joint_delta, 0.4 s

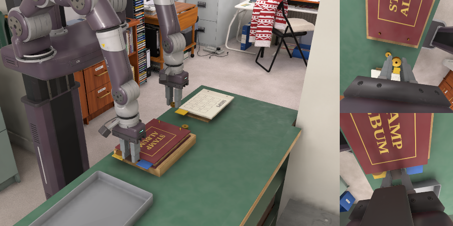R joints 0 44 35 87 0 14 -90, 438 -190 61, 1 0 -100, 100 0 1, 27. L joints -16 32 38 90 0 20 106, 420 87 121, 1 0 -100, -100 0 -1, 24. Torso joints 855. Base. Camera 1049 -892 747, -48 72 -50, 84 55 -1

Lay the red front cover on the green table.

R500468496522500515500473 L500500500500500500500476 B500500500
